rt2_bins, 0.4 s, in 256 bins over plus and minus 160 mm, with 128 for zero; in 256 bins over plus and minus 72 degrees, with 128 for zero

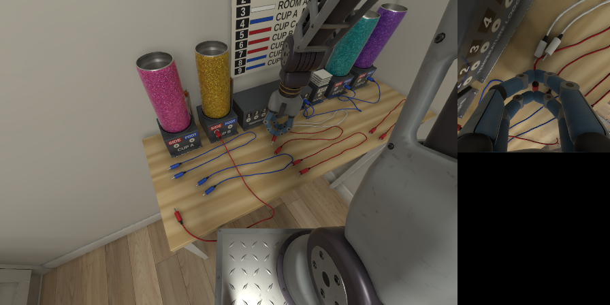R 718 22 51, 1 0 -100, -41 -91 0, 0, tips 19 -4 147, 18 6 147, -18 4 144, -18 -6 144. Base. Head 0 55. Camera 304 190 493, 58 0 -82, 0 -100 0

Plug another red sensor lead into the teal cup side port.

0 152 94 146 126 129 200 255 128 129 127 128 126 127 128 127 127 128 129 127 128 128 128 128 128
